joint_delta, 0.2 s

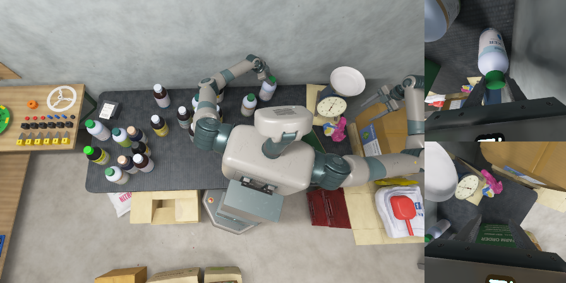R joints 58 64 -48 88 86 -105 -103, 569 -502 1155, -10 15 -98, -84 -55 0, 80. L joints 52 20 -61 64 78 -55 138, 751 29 953, 21 -58 -78, 94 34 -1, 53. Torso joints 927. Base. Camera -216 107 2279, 30 12 -95, 32 -95 -2

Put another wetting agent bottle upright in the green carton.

R498502501503501501501500 L513513500535499487529490 B500500500
